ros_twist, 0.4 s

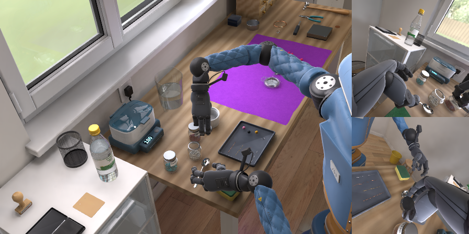R 505 -382 857, 1 0 -100, 30 95 1, 35, tips 16 19 123, 26 72 125, 6 71 125, -13 42 57. L 555 -195 849, 7 -86 -50, -100 -9 2, 51, tips 17 -15 124, 27 -83 125, 6 -83 124, -13 -40 66. Camera 735 633 1847, -9 -74 -66, -97 21 -10

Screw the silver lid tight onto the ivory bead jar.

right_twist: {linear: {x: 0.126, y: 0.069, z: -0.004}, angular: {x: -0.01, y: 0.02, z: 0.45}}
right_gripper: {position: 0.021}
right_thumb: {thumb_x: 0.000, thumb_y: 0.000, thumb_z: 0.000}
right_index: {index_x: 0.000, index_y: 0.000, index_z: 0.000}
right_middle: {middle_x: 0.000, middle_y: 0.000, middle_z: 0.000}
right_ring: {ring_x: 0.000, ring_y: 0.000, ring_z: 0.000}
left_twist: {linear: {x: 0.028, y: -0.190, z: -0.076}, angular: {x: -0.13, y: -0.03, z: -0.49}}
left_gripper: {position: 0.065}
left_thumb: {thumb_x: -0.001, thumb_y: 0.026, thumb_z: 0.001}
left_index: {index_x: 0.001, index_y: -0.013, index_z: 0.000}
left_middle: {middle_x: 0.000, middle_y: -0.011, middle_z: 0.001}
left_ring: {ring_x: 0.000, ring_y: 0.000, ring_z: 0.003}
